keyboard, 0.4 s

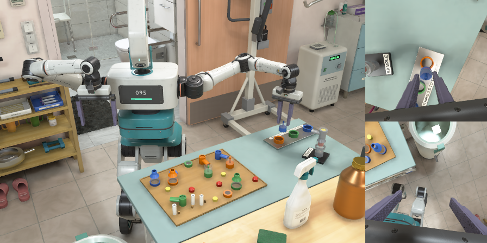R -376 805 1412, 0 100 0, -100 0 4, 128. L 465 915 1577, -1 100 -1, -84 0 54, 35. Base. Camera 1030, -1 50 87, 100 2 0

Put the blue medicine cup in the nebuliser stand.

L> d84 f5 w48 x4
